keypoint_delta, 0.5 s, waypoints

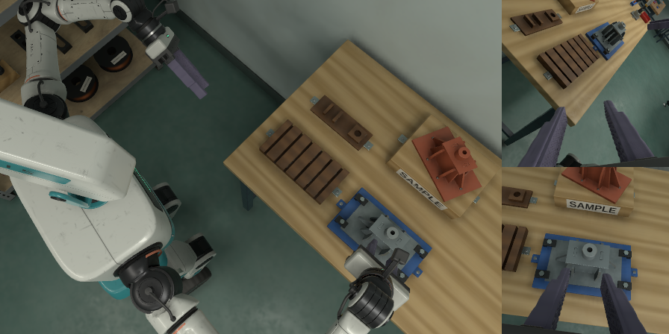R 306 942 53, 38 84 39, 72 0 -69, 44. L -130 930 474, 61 60 -52, 2 -66 -75, 53. Base. Camera 1155, 0 96 27, 100 0 0

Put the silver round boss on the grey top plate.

R498497499500501499500501499 L500500500501503503501497496 B500500500
